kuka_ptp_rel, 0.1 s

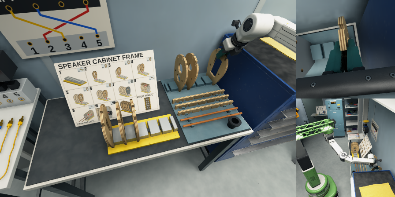R joints 94 74 -84 57 -102 59 -8, 708 -591 188, 40 -24 -88, -51 -86 0, 13. Torso joints 444. Base. Head -44 50. Camera 498 141 625, 46 -45 -77, -69 -72 0

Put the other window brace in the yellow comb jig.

PTP_REL {A1 0.02, A2 0.13, A3 0.04, A4 0.09, A5 0.05, A6 0.12, A7 0.07}
GRIP(0.0)
